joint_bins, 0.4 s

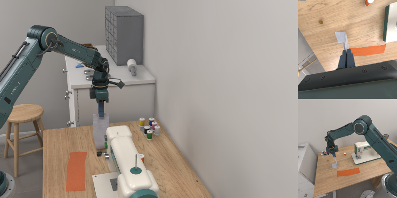R joints 2 45 79 0 56 44, 553 -15 192, 0 0 -100, -71 -70 0, 2. Camera -417 -744 784, 81 42 -40, 47 -88 3

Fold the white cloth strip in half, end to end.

142 136 165 128 83 114 10
